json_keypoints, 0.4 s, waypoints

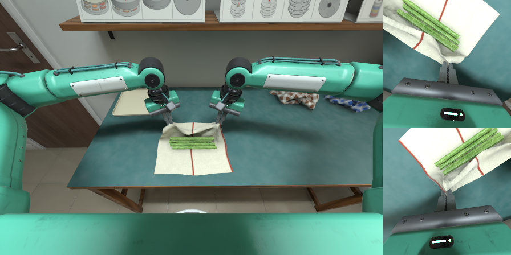R 506 -114 880, 1 10 -99, 35 93 10, 3. L 505 91 881, 1 -11 -99, -37 92 -10, 2. Base. Head 0 50. Camera 132 0 1290, 64 0 -77, 0 -100 0
{"right": {"points": [505.9, -126.7, 999.5, 502.4, -125.0, 879.0, 510.5, -103.8, 881.2]}, "left": {"points": [503.9, 104.2, 1000.5, 500.7, 101.3, 880.1, 509.0, 80.8, 882.4]}, "base": [0.0, 0.0, 0.000], "head": [-0.002, 0.874]}

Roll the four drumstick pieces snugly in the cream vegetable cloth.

{"right": {"points": [481.9, -133.7, 992.5, 474.4, -123.7, 872.5, 488.0, -103.6, 875.8]}, "left": {"points": [478.4, 111.1, 993.6, 473.8, 97.9, 874.0, 485.2, 81.8, 877.0]}, "base": [0.1, 0.1, 0.000], "head": [-0.002, 0.871]}
